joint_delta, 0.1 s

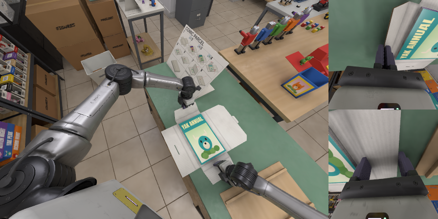R joints 77 57 -121 126 -123 61 111, 334 -257 853, 0 3 -100, -52 -86 -2, 69. L joints 75 24 -97 78 -91 71 21, 561 84 900, -10 -15 -98, -54 -82 18, 4. Torso joints 401. Base. Camera 213 31 1528, 37 22 -90, 52 -86 0

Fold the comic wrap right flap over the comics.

R498497502502490497504499 L500499498500499501503496 B500500500
